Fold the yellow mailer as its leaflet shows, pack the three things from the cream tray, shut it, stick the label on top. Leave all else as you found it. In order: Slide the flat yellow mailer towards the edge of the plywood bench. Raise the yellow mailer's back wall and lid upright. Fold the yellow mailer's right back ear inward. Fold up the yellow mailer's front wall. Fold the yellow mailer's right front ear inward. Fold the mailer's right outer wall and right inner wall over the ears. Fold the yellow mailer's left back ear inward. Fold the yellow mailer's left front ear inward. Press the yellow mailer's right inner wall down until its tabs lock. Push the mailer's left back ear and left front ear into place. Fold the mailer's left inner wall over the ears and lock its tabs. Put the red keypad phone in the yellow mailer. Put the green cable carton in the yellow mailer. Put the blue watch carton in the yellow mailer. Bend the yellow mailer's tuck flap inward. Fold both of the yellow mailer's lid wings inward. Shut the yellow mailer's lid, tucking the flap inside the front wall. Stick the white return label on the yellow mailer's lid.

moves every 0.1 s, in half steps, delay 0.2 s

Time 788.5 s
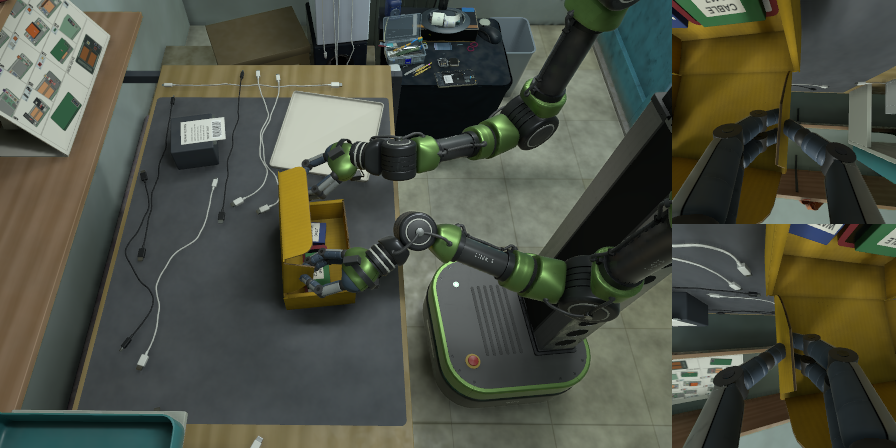C559 R479733408414543472532503405000t500495645i512511647m488507646e610720444 L485733355410543508489497401000t500506644i512491647m488493645e619720341

R532534502495500548500 L532534502495500548500
R530538504495498548500t500523487i500477488 L530538502493502549500
R526540504495498548500 L526540502493502549500
R524540503497498546500 L524538501495502544500
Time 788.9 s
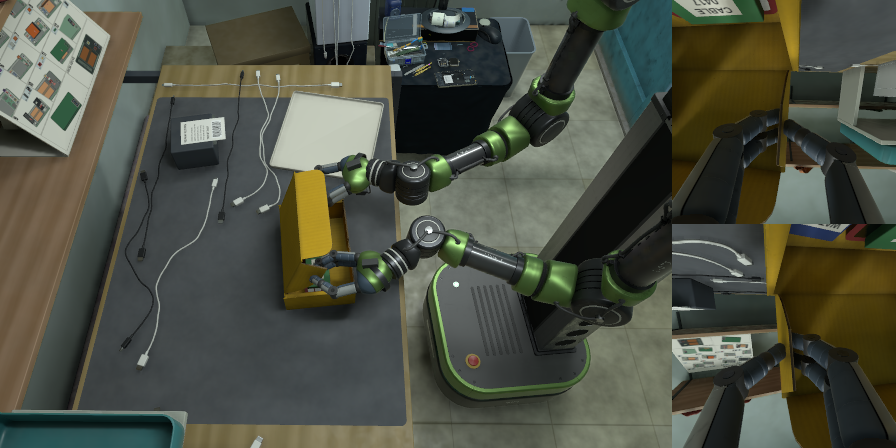C559 R484737409405519476526506404000t500495644i512510647m488508647e617721447 L490737355402519502496493400000t500506644i512491647m488493646e626721339

R518528499498498532500 L516526501496502532500
R510514497499498518500
R504504498 L504502502
hold
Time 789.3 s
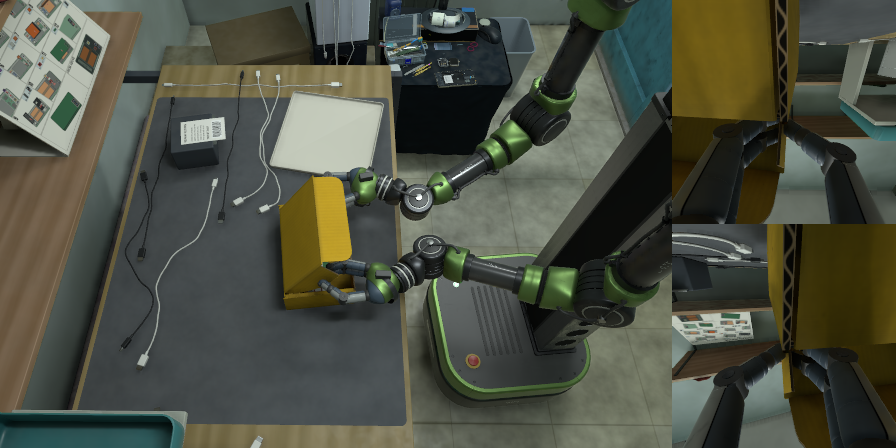C559 R488742409403493475524510403000t500495645i512510647m488508647e617721447 L494742355400493503497489401000t500506644i512491647m488493646e626721339

hold
Lt500479489i500525486
Rt500512495i500488495m500491496 L500498500
Rt500499500i500499500m500499500
Rt500499500i500501500m500502500
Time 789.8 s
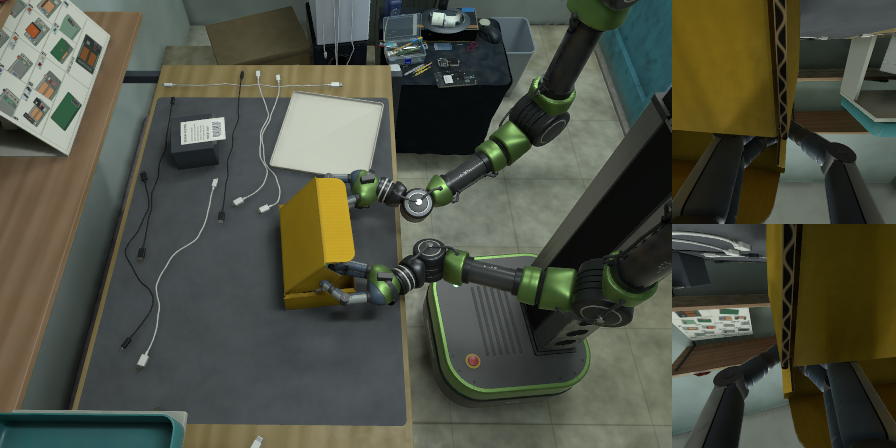C559 R489743409404490475524511404000t500495645i512510647m488508647e617721447 L495743355401491504497489401000t500506644i512491647m488493646e626721339

Rt500498500i500503500m500503500
Rt500498499i500504499m500504499
Rt500491500i500508500m500508500
Rt500480499i500515500m500515500
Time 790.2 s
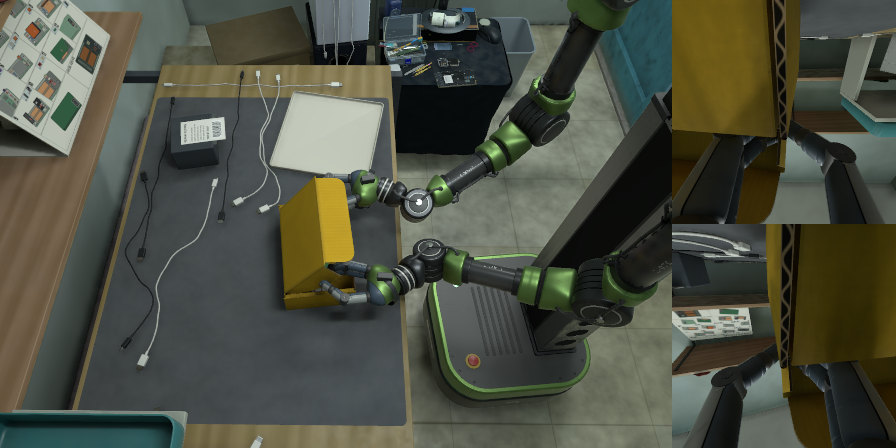C559 R489743409404490475524511404001t500492645i512512647m488509647e617721447 L495743355401490504497489401000t500506645i512492647m488493646e625721339

Rt500476499i500514500m500515500
Rt500484500i500509500
Rt500495500i500504500m500506500
Rt500502501
